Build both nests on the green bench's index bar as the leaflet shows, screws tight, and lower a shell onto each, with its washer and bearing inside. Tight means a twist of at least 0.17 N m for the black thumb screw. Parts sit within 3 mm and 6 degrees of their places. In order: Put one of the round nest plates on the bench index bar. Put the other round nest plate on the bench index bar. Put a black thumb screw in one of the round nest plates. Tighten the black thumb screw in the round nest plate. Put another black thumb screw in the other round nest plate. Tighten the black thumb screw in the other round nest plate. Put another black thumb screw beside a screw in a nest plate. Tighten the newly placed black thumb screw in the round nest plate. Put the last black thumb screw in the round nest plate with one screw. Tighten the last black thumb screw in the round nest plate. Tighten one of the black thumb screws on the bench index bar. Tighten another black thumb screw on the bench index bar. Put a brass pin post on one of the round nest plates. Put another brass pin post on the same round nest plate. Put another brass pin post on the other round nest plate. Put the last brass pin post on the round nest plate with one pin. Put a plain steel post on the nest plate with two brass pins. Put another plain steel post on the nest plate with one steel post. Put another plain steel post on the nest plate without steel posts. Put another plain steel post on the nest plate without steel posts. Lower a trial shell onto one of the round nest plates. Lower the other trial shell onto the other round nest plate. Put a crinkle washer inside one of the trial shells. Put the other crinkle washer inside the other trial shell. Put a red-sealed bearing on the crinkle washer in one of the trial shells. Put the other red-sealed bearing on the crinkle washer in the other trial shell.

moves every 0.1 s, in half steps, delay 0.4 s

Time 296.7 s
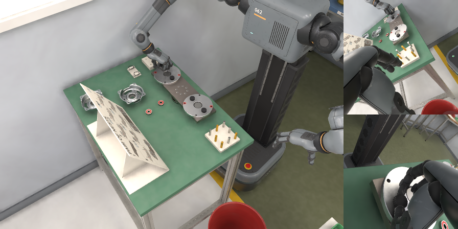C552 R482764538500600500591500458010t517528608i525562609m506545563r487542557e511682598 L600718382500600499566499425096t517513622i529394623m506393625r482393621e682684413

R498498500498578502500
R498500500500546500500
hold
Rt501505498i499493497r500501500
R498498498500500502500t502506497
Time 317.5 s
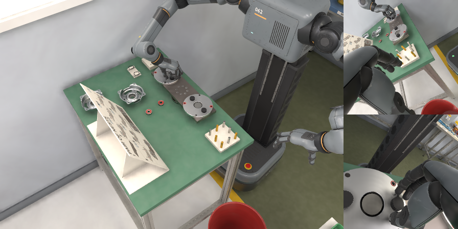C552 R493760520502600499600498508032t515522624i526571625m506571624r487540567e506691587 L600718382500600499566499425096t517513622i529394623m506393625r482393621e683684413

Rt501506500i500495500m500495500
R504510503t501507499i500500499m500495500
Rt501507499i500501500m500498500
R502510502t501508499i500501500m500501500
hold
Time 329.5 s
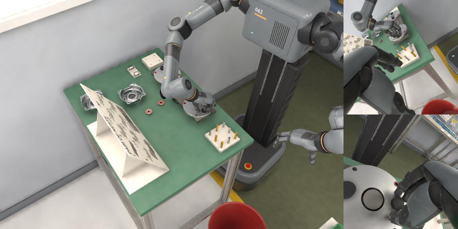C552 R529760465502600500597498524026t517524624i525567625m506567624r487540567e505703540 L600718382500600499566499425096t517513622i529394623m506393625r482393621e683684413

R501512504500576498500e509520578
R501512506501578496500t503503500
R503512506501578496500t505509498i499494499m500496499r500500499
R503512506501574496500t507518494i499488497m500491497r500500497
R505510507501566496500t508526490i499485495m500488495
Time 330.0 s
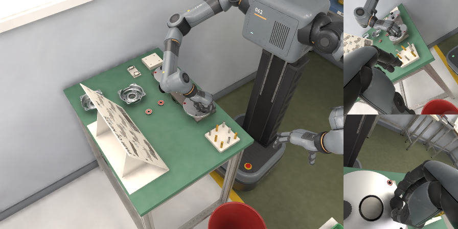C552 R529760465502600498599498484021t514530624i525567625m506567624r487540567e504705551 L600718381500600499566500425096t517513622i529394623m506393625r482393621e683684413

R505510505500556498500t509524491r500500497
R506508503500534498500t511524491i499484495m500492497r500500497
Rr500500497
Rt515524492i499486496r500500497
Rt515524491r500500497
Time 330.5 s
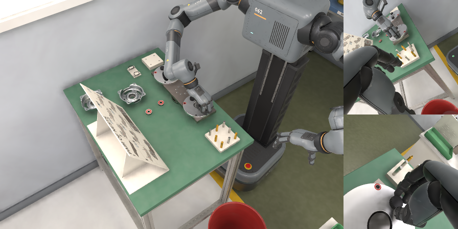C552 R529761465501600497568497426013t510534622i525565625m506562622r487540564e506706568 L600718381500600499566499425096t517513622i529394623m506393625r482393621e683684413

Rt510519494i499490497m500494498r500500498
Rt504506499i500496499m500498499r500500501
Rt500499500i500501500m500501500
Rt500498500m500501500
Rt501498500i500502500m500502500
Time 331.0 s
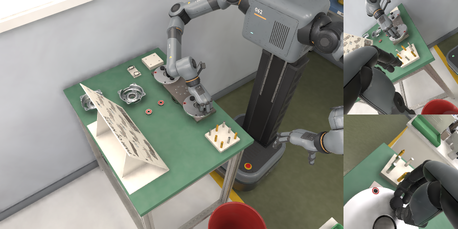C552 R529761465501600496557497418012t508535622i525564624m506561622r487540560e507705571 L600718381500600499566499425096t517513622i529394623m506393625r482393621e683684413

Rt501498500i500503500m500502500
Rt503492501i501507500m500507501r500500501
Rt508487501i501510500m500510501r500500503
Rt509485502i501511500m500508501r500500504
Rt511486502i501506500m500503501r500500504
Rt510488502i500499500r500500503
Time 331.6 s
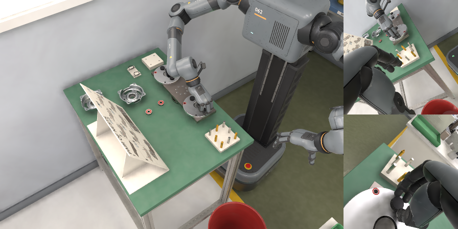C552 R530761465501600496557497418016t506533621i525566624m506564623r487540561e507705571 L600718381500600499566499425096t517513622i529394623m506393625r482393621e683684413

Rt506495502i500496501
Rt501507500i500498500m500499500
Rt500518497i500496499m500495498r500500498
Rt500526494i499492498m500491497r500500497
Rt501522495m500492498
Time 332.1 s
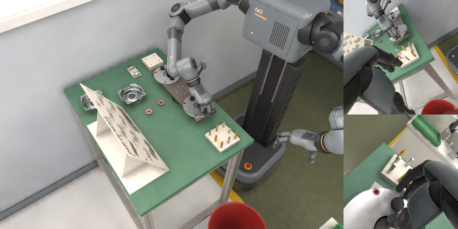C552 R530761465501600497557497418039t518518623i526575624m506572624r487540566e507705571 L600718381500600499566499425096t517513622i529394623m506393625r482393621e683684413

Rt500514497i500494499m500497500r500500497
Rt500508499i500496500m500501501r500500497
Rt500505499i500498500m500503501
R500504498m500502501r500500497
R500494498t501514496i500494499m500497499r500501498
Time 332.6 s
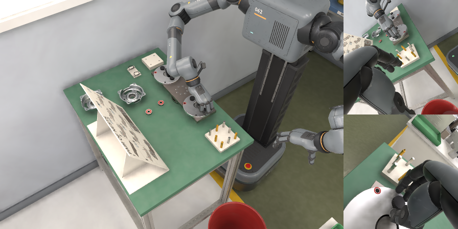C552 R529761466501600497556497417027t518527623i526574624m506566622r487540563e507705571 L600718382500600499566499425096t517513622i529394623m506393625r482393621e682684413

R503482494t502523493i499489498m500492497r500501498
R518470468496490497500r500501498
R538470443496480497500t501518494i499491498m500493498r500501498
R556480417494472497500t501518494m500496500
R562492402494468497500t498504499i500504502m500506504r500499506
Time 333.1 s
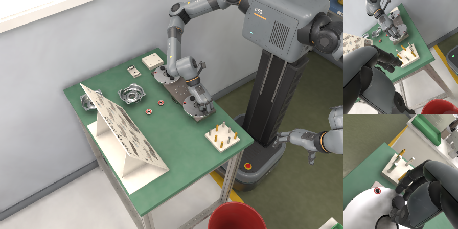C552 R530760466501600497556497417023t518530622i526572624m506567623r487541559e506705571 L600718381500600499566499425096t517513622i529394623m506393625r482393621e683684413

R549518426498476498500m500508504 L507506491
R530522456498486498500 L502502498
R512514487498494500500r500499505
R500502502 L493494509
R497500504498500500500
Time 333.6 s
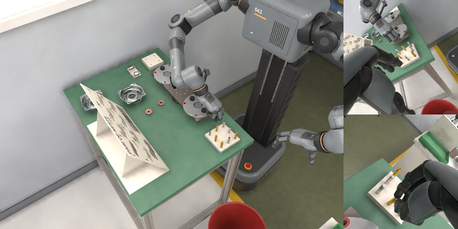C552 R541757449504600496573494431007t518539620i525563623m506562623r487541560e506708553 L600718381500600499566499425096t517513622i529394623m506393625r482393621e683684413

L500502498
hold
R500498498 L502500498
L502498502
hold
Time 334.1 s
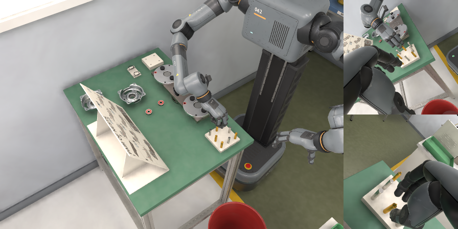C552 R543760446505600495575493435023t517527623i525566625m506566624r487540567e508710546 L600718382500600499566499425096t517513622i529394623m506393625r482393621e682684413

hold
hold
R502498498
R502494500
hold
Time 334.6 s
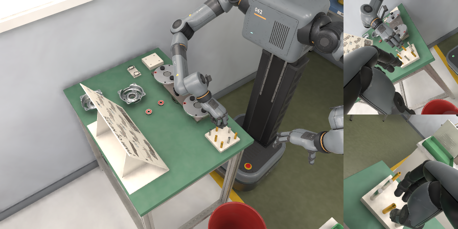C552 R543760445505600495575493435023t517527623i525566625m506566624r487540567e508710546 L600718382500600499566499425096t517513622i529394623m506393625r482393621e683684413

R500498500
hold
hold
R500524500
R500544500498498502500
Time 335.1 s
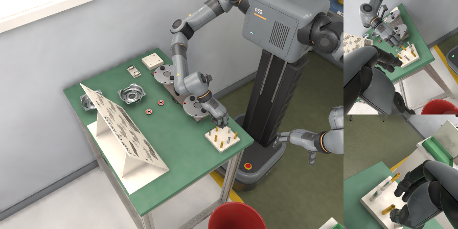C552 R543759445504600495575493435023t517527623i525566625m506566624r487540567e508710546 L600718382500600499566499425096t517513622i529394623m506393625r482393621e683684413

R500542502
R500528502
R500516500
hold
R500500500
hold
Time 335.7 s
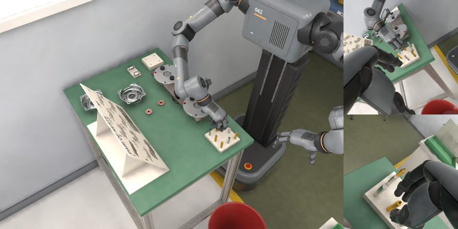C552 R543766445504600494576493435023t517527623i525566625m506566624r487540567e510713546 L600718381500600499566499425096t517513622i529394623m506393625r482393621e683684413

Rt500502500i500498500m500497500
Rt500504500i500495500m500495500
R500498502500502498500t500504500
Rt500504500i500495500m500495500
Rt500503500i500495500m500495500
Rt500503500i500495500m500495500
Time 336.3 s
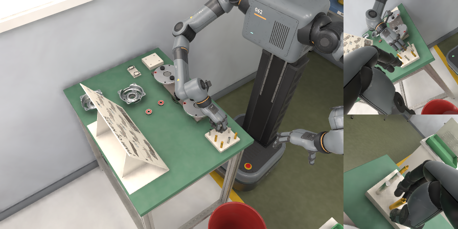C552 R543768445504600494576493435021t517528623i525565625m506565625r487540567e510713546 L600718381500600499566499425096t517513622i529394623m506393625r482393621e683684413

Rt500504500i500495500m500495500
Ri500495500m500495500
Rt500504500i499495500m500495500
Rt500501500i500499500m500499500
R500498500t501505498i500498498m500499498r500501499
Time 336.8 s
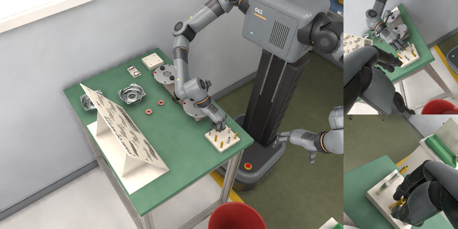C552 R543767445505600494575493435008t517533623i524557625m506557625r487540567e510713547 L600718381500600499566499425096t517513622i529394623m506393625r482393621e683684413

R500480500t501509497i500496498m500497498r500500497
R498458502t501510497m500496498
R486436514i500495498r500500497
R472426528i500494498m500495498r500500497
R451436546r500500497
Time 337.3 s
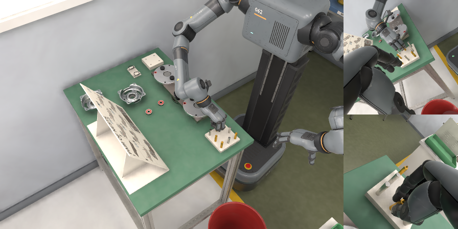C552 R543767445505600494575493435003t517535623i524555625m506555624r487540566e510713547 L600718381500600499566499425096t517513622i529394623m506393625r482393621e683684413

R438452558r500500497
R431466565
R428472567t501509497r500500497
R428478567
R428482567502498500500
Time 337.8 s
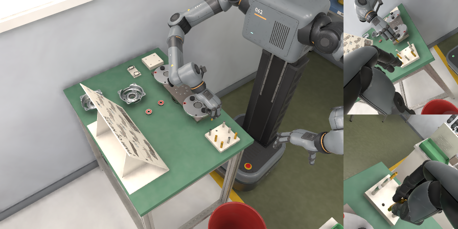C552 R535751452504600494575493435001t517537623i524554624m506554624r487540561e505706553 L600718381500600499566500425096t517513622i529394623m506393625r482393621e683684413

R430496567r500501499
R433512561
R456530542
R477538521r500501499
R493528505
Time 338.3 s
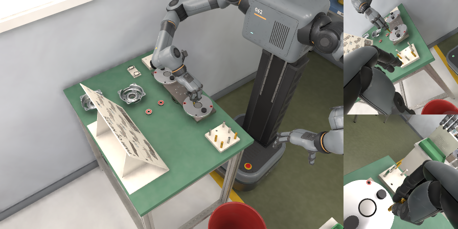C552 R516744471504600494576493435001t517537623i524554625m506554624r487540558e503699570 L600718381500600499566500425096t517513622i529394623m506393625r482393621e683684413

hold
hold
hold
R502510502
R502522500
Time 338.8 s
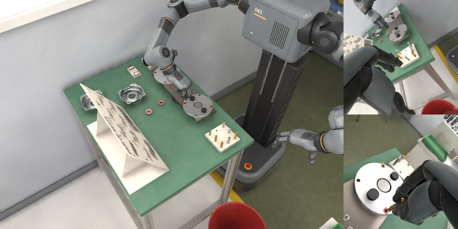C552 R508751478504600495576493435001t517537623i524554625m506554624r487542557e505699577 L600718381500600499566499425096t517513622i529394623m506393625r482393621e683684413

R502526500
R500522500
R500514500
hold
hold
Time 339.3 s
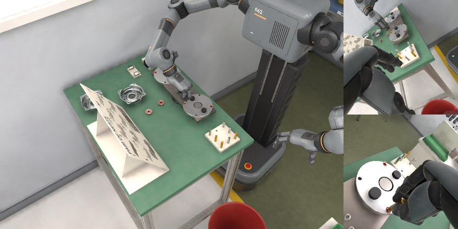C552 R508754478504600495576493435001t517537623i524554625m506554624r487542557e506700577 L600718382500600499566499425096t517513622i529394623m506393625r482393621e683684413

hold
Rt500504499i500497499m500498499
Rt499500500i500499500m500499500
Rt500499500i500501500m500501500
Rt500499500i500502500m500502500
Rt500498500i500503500m500503500
Rt500497500i500503500m500503500
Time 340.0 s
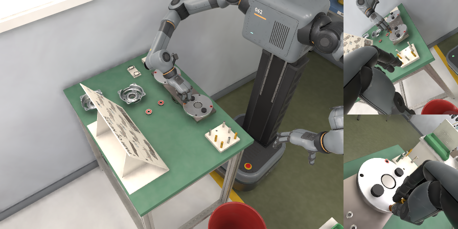C552 R508756478504600495576493435001t517537623i524554625m506554624r487542557e506701577 L600718381500600499566499425096t517513622i529394623m506393625r482393621e683684413

Rt500491500i501511500m500512500r500499504
Rt500493500m500510500r500499505
Rt500496500i501507500r500499505
Rt500499500r500500506
Rr500500505
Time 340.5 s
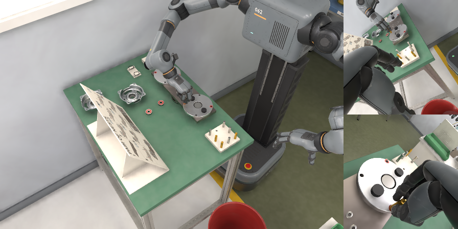C552 R508756478504600495576493435007t517534623i524557625m506557625r487542557e506701577 L600718381500600499566499425096t517513622i529394623m506393625r482393621e683684413

hold
hold
hold
R500488500
R500466500
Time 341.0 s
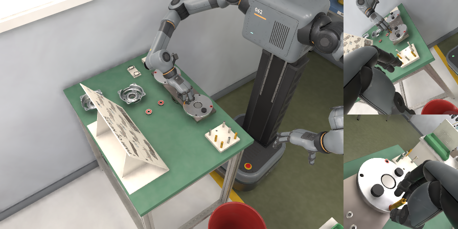C552 R508756478504600495576493435023t517527623i525566625m506567625r487541565e506701577 L600718381500600499566499425096t517513622i529394623m506393625r482393621e683684413

R510450487500496500500
R525448463500486500500
R540468441500478500500
R549494426500472500500
R551516420500468500500e500528397
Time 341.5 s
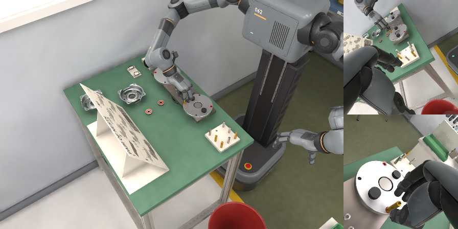C552 R508751478504600495576493435023t517527623i525566625m506567625r487541566e506699577 L600718381500600499566499425096t517513622i529394623m506393625r482393621e683684413

R553522421500464500500
R555524421500462500500
R553524422500462500500
R553526422500464502500
R553528421498466502500
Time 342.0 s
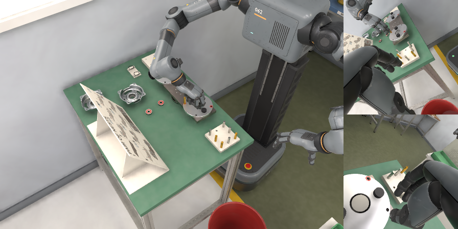C552 R520748460506600496589493456023t517527623i525566625m506567625r487541566e503702558 L600718381500600499566499425096t517513622i529394623m506393625r482393621e683684413

R550534426498470500500
R545544436498476500500
R533550454500484502500
R515550480
R501538496
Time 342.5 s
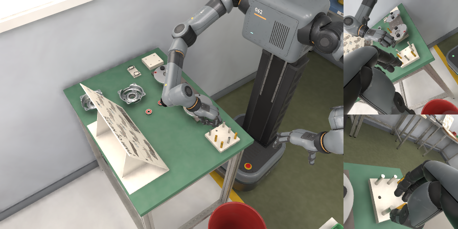C552 R534756439507600498599493489023t517527623i525566625m506567625r487541566e510703527 L600718381500600499566499425096t517513622i529394623m506393625r482393621e683684413

R498520502498500500500
hold
hold
hold
Rt500504500i500495500m500495500
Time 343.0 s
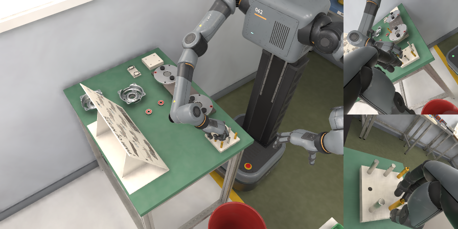C552 R540767431507600499600493499023t517527623i525566625m506567625r487541566e521704511 L600718381500600499566499425096t517513622i529394623m506393625r482393621e683684413

hold
Rt500504500i499494500m500494500
Rt500504500i499494500m500494500
Ri499494500m500494500
Rt500503501i499494500m500494500
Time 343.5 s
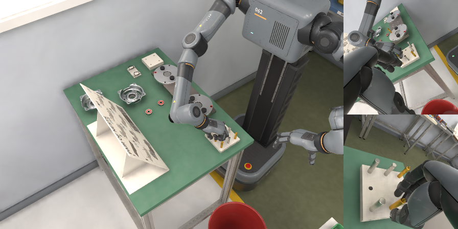C552 R540768431507600499600493499019t517529623i525564625m506565625r487541566e521704511 L600718381500600499566499425096t517513622i529394623m506393625r482393621e683684413

Rt500504500i499494499m500494499
Rt500505500i500495500m500495500
Rt500502499i500498499m500499499
R500496500t501506498i500497499m500498499
R500474500t501510497i500496498m500496498r500500497
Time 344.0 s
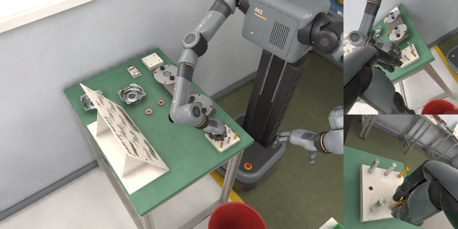C552 R540768431507600499600493499005t517534624i524556625m506556625r487541566e521704511 L600718381500600499566499425096t517513622i529394623m506393625r482393621e683684413

R499450504t501512496i500495498m500495497
R499434522500490500500r500500497
R498428544500480500500i500494498m500494497r500500497
R497442568500470500500t501510497
R496464586500466500500r500500497
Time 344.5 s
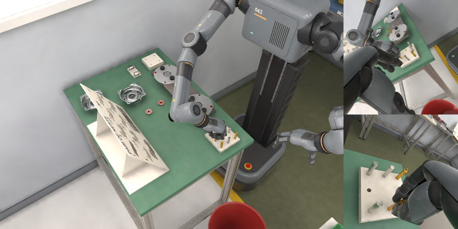C552 R540764431507600499600493499002t517536623i524554625m506554625r487541565e520704511 L600718381500600499566499425096t517513622i529394623m506393625r482393621e683684413

R495480596502462500500
R497490598502462498500m500495498r500500497e476506557
R497494598502464498500
R497500593502468498500
R498508572502478498500r500501498
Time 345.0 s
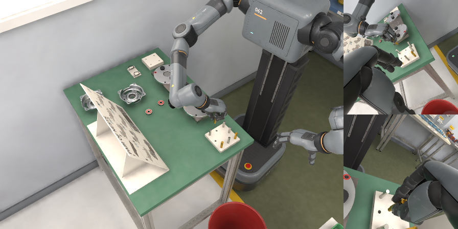C552 R539750447506600499597495522001t517536623i524553625m506554624r487541560e510700521 L600718381500600499566500425096t517513622i529394623m506393625r482393621e683684413

R497516548502486500500
R499514524
hold
hold
hold
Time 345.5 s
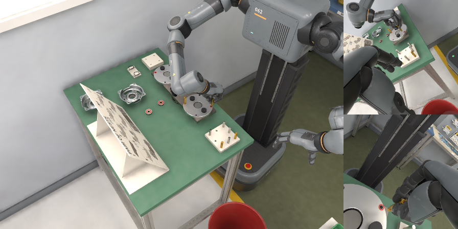C552 R539749470506600501588494547001t517536623i524553625m506554625r487541557e504701537 L600718382500600499566499425096t517513622i529394623m506393625r482393621e683684413

R500510502
R502522502
R502528500
R500524500
R500514500
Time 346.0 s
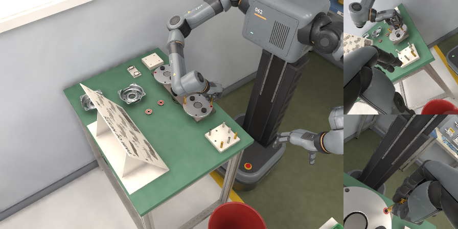C552 R539751471505600502587494548001t517536623i524553625m506554625r487542557e504701539 L600718381500600499566499425096t517513622i529394623m506393625r482393621e683684413

hold
hold
Rt501508498i500495498m500496498r500501500
Rt500503499i500498499m500499499
Rt500499500i500501500m500501500r500499500
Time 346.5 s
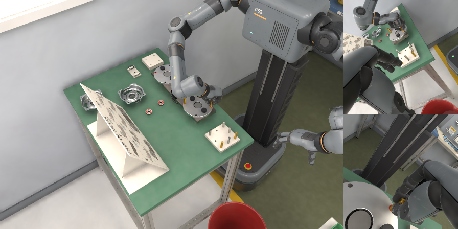C552 R539757472506600502587494548001t517536623i524553625m506554625r487542557e505703539 L600718381500600499566499425096t517513622i529394623m506393625r482393621e683684413

Rt500499500i500502500r500499500
Rt500498500i500502500m500502500
Rt500498500i500503500m500503500
Rt500494500i501508500m500508500r500500502
Rt500492500i501511500m500511500r500499505
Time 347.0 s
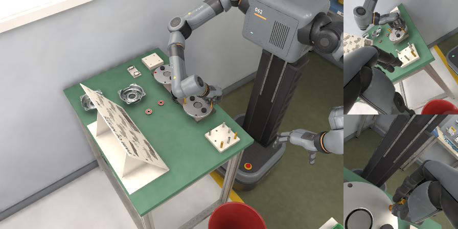C552 R539756472506600502587494548003t516535623i524554625m506555625r487542557e505703539 L600718381500600499566499425096t517513622i529394623m506393625r482393621e683684413

Rt500494500r500500506
Rt500498500r500499506
Rm500501500r500500505
hold
Rr500500502
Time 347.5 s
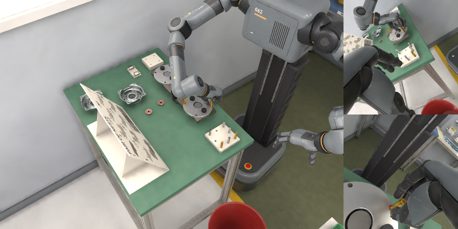C552 R539757472505600502587494548019t516528624i525564625m506564625r487541560e505703539 L600718381500600499566499425096t517513622i529394623m506393625r482393621e683684413

hold
R500496500
R500476500r500500501
R503458494500502500500
R523464463500512498500
R544484431500522498500
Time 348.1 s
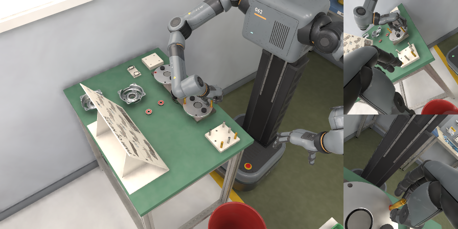C552 R539756472505600502587494548023t516527624i525567625m506567625r487540566e505703539 L600718381500600499566499425096t517513622i529394623m506393625r482393621e683684413

R557504411500532500500
R557520405500540500500
R559528405500542500500
R557532409498540500500
R554542417498536500500
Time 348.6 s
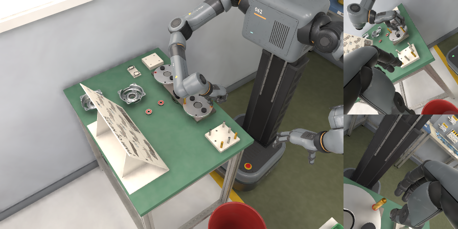C552 R544750464507600502591493541023t516527624i525567625m506567625r487540567e506702533 L600718382500600499566499425096t517513622i529394623m506393625r482393621e683684413

R546554428498530500500
R528556457
R510552485498506502500
R498532500
Re505512505
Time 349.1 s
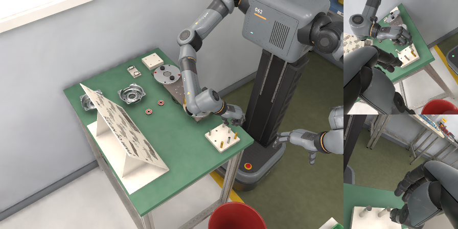C552 R559757439507600500600493506023t516527624i525567625m506567625r487540567e517706517 L600718382500600499566499425096t517513622i529394623m506393625r482393621e683684413

hold
hold
Rt500503500i500497500m500497500
Rt500505500i499495500m500495500
Ri499495500m500495500
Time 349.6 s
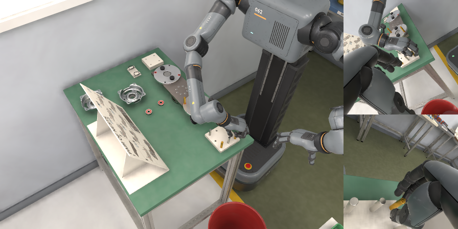C552 R562767434507600499600493499023t516527624i525567625m506567625r487540567e522710514 L600718381500600499566499425096t517513622i529394623m506393625r482393621e683684413

Rt500504500i499494500m500495500
Rt500504500i499494500m500495500
Rt500504500i499494500m500495500
Rt500504500i499494500m500494500
Rt500504500i499494500m500494500
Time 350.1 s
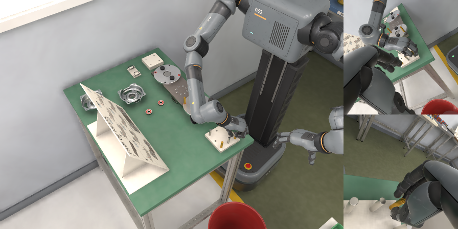C552 R562767434507600499600493499015t516531624i525563625m506562625r487540567e522710514 L600718381500600499566499425096t517513622i529394623m506393625r482393621e683684413

Rt500501500i500496500m500497500
R500496500t501505498i500497498m500499498r500500499
R500476500t501509497i500496498m500498498r500500497
R500450500t502512496i500496497m500496497
R500422500t501510497r500500497
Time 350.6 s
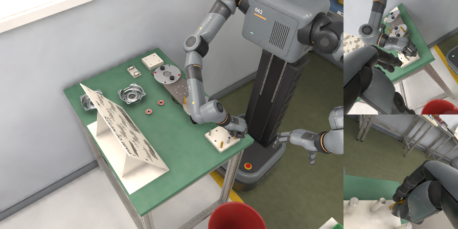C552 R562767434507600499600493499003t516535624i524555626m506555625r487540567e522710514 L600718381500600499566499425096t517513622i529394623m506393625r482393621e683684413

R499404504t501510497i500496498m500494497r500500497
R487404524500496500500t500509497r500500497
R471416547500492500500i500498500r500500497
R454446570500490500500r500500497
R444470585500488498500
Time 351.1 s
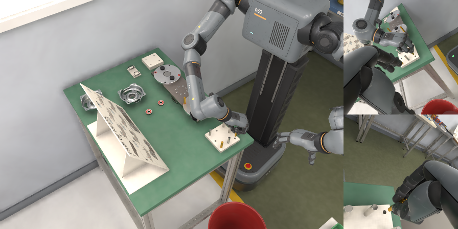C552 R562757433507600499600493499000t517538623i524553624m506556625r487540564e519707515 L600718381500600499566499425096t517513622i529394623m506393625r482393621e683684413

R439486595502486498500r500501497
R438492597502484498500
R438496597502484500500
R439496595502484500500r500501499e481494580
R439496595502482500500
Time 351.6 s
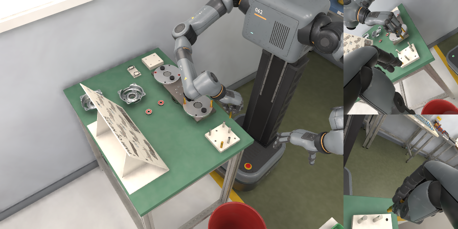C552 R554739447506600498600494506000t517538623i524552624m506556625r487541559e509701526 L600718381500600500566500425096t517513622i529394623m506393625r482393621e683684413

R439496595502482498500
R438496597502482498500
R439496595502482500500
R438496597502482500500e493454580
R438494597502482500500e495442578
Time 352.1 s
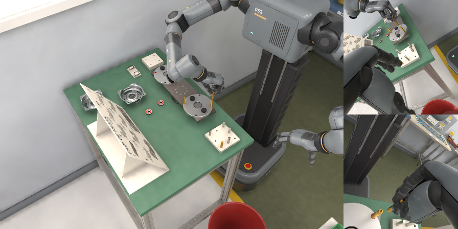C552 R537737473506600499598494520000t517538623i524552624m506556625r487542557e502699549 L600718381500600499566500425096t517513622i529394623m506393625r482393621e683684413

R439494595502482500500e502438577
R439496595502484500500t499508498r500501500e508438572
R439502595502486498500e515444569
R441512591502488498500
R451540576502490500500
